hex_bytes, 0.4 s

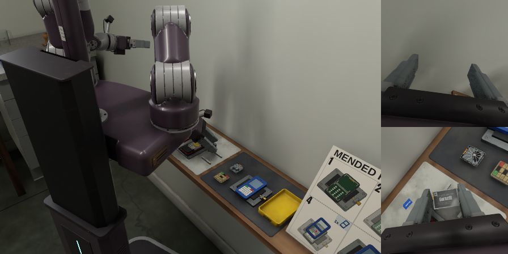R 85 763 974, 66 75 -4, -10 3 -99, 49. L -214 471 1282, 75 29 60, 66 -26 -70, 94. Base. Camera 821, 0 57 82, 100 0 0

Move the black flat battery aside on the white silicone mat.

6E39D56F346080CC0B8AF800800800800800800000800800800
